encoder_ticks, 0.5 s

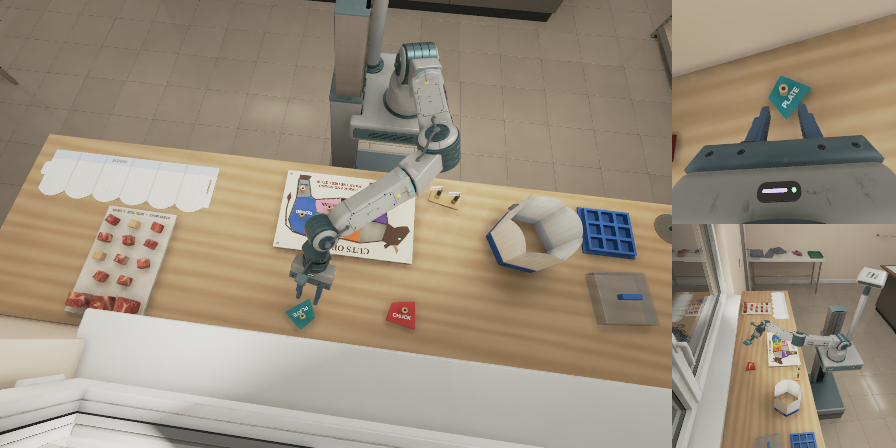R joints 77 73 -72 70 -83 -54 -53, -177 -733 935, -12 -58 -80, -98 20 0, 40. Torso joints 517. Base. Camera -85 -833 1827, -4 34 -94, 99 13 0
2926,2884,1226,2849,1104,1431,1440,40,517,0,0,2048

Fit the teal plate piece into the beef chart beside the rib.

2952,2900,1225,2787,1093,1436,1486,40,517,0,0,2048
